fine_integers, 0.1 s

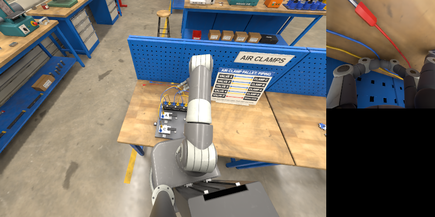R 734 -252 6, 27 12 -95, -24 97 6, 0, tips 0 -12 158, 30 119 162, 0 6 161, -30 119 162. Base. Camera 6 144 890, 51 -10 -85, -19 -98 0
73360,-25185,617,-3253,28303,1351,0,0,-1209,15823,3034,11860,16232,0,571,16095,-3034,11919,16178,0,0,0

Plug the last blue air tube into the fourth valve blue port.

73385,-25240,442,-3250,28304,1314,0,0,1160,13936,3034,11060,16832,0,-3139,12595,-3034,11119,16778,-2,-1,1
